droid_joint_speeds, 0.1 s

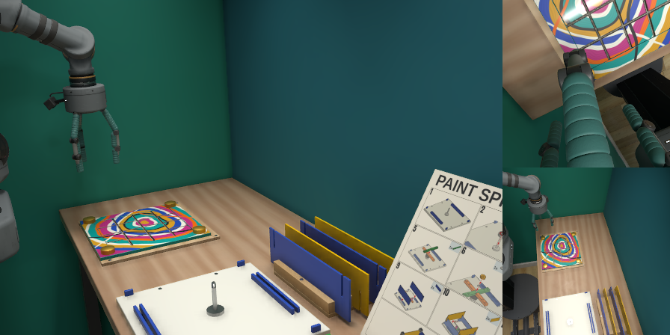R joints -70 57 1 117 -20 73 -22, 368 210 173, 0 1 -100, 26 -97 0, 100. Torso joints 682. Base. Camera 138 -1195 522, 42 87 -27, 89 -45 -5

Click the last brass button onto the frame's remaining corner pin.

done
